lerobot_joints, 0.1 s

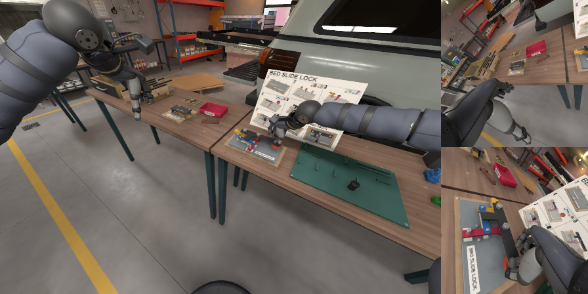R joints 110 51 -119 93 79 -46 41, 636 -274 41, 0 0 -100, 99 14 0, 13, tips 18 27 107, 17 67 108, 7 44 74, -10 40 66, -22 39 60. L joints 98 43 -63 98 70 -99 49, 573 205 249, 0 0 -100, -100 0 0, 96, tips 15 12 123, 21 -106 124, 4 -106 125, -13 -107 122, -28 -104 102. Torso joints 622. Base. Camera 133 -4 454, 75 -5 -65, -6 -100 0
{"right_j1.pos": 110.3, "right_j2.pos": 51.1, "right_j3.pos": -118.9, "right_j4.pos": 92.6, "right_j5.pos": 78.7, "right_j6.pos": -45.6, "right_j7.pos": 40.6, "right_grip.pos": 14, "right_thumb_x.pos": 18.2, "right_thumb_y.pos": 26.7, "right_thumb_z.pos": 106.9, "right_index_x.pos": 17.4, "right_index_y.pos": 66.5, "right_index_z.pos": 107.5, "right_middle_x.pos": 6.7, "right_middle_y.pos": 43.7, "right_middle_z.pos": 74.2, "right_ring_x.pos": -9.8, "right_ring_y.pos": 39.9, "right_ring_z.pos": 65.8, "right_little_x.pos": -21.7, "right_little_y.pos": 38.8, "right_little_z.pos": 59.9, "left_j1.pos": 98.4, "left_j2.pos": 43.0, "left_j3.pos": -63.1, "left_j4.pos": 98.0, "left_j5.pos": 70.3, "left_j6.pos": -98.8, "left_j7.pos": 48.5, "left_grip.pos": 100, "left_thumb_x.pos": 15.1, "left_thumb_y.pos": 12.0, "left_thumb_z.pos": 123.1, "left_index_x.pos": 21.1, "left_index_y.pos": -105.7, "left_index_z.pos": 124.2, "left_middle_x.pos": 4.0, "left_middle_y.pos": -106.2, "left_middle_z.pos": 125.3, "left_ring_x.pos": -12.5, "left_ring_y.pos": -106.9, "left_ring_z.pos": 121.5, "left_little_x.pos": -28.1, "left_little_y.pos": -104.4, "left_little_z.pos": 102.2, "t1.pos": 621.6, "forward.pos": 0.0, "left.pos": 0.0, "turn_left.pos": 0.0}

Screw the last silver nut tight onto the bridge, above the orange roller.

{"right_j1.pos": 113.0, "right_j2.pos": 55.0, "right_j3.pos": -121.0, "right_j4.pos": 98.9, "right_j5.pos": 76.2, "right_j6.pos": -46.2, "right_j7.pos": 43.5, "right_grip.pos": 13, "right_thumb_x.pos": 19.7, "right_thumb_y.pos": 28.1, "right_thumb_z.pos": 105.8, "right_index_x.pos": 16.9, "right_index_y.pos": 65.8, "right_index_z.pos": 107.8, "right_middle_x.pos": 6.7, "right_middle_y.pos": 43.7, "right_middle_z.pos": 74.3, "right_ring_x.pos": -9.9, "right_ring_y.pos": 40.0, "right_ring_z.pos": 65.4, "right_little_x.pos": -21.5, "right_little_y.pos": 38.8, "right_little_z.pos": 60.0, "left_j1.pos": 98.6, "left_j2.pos": 42.8, "left_j3.pos": -63.0, "left_j4.pos": 98.0, "left_j5.pos": 70.4, "left_j6.pos": -99.1, "left_j7.pos": 48.8, "left_grip.pos": 100, "left_thumb_x.pos": 15.1, "left_thumb_y.pos": 12.0, "left_thumb_z.pos": 123.1, "left_index_x.pos": 21.1, "left_index_y.pos": -105.7, "left_index_z.pos": 124.2, "left_middle_x.pos": 4.0, "left_middle_y.pos": -106.2, "left_middle_z.pos": 125.3, "left_ring_x.pos": -12.5, "left_ring_y.pos": -106.9, "left_ring_z.pos": 121.5, "left_little_x.pos": -28.1, "left_little_y.pos": -104.4, "left_little_z.pos": 102.2, "t1.pos": 620.6, "forward.pos": 0.1, "left.pos": 0.0, "turn_left.pos": 0.1}
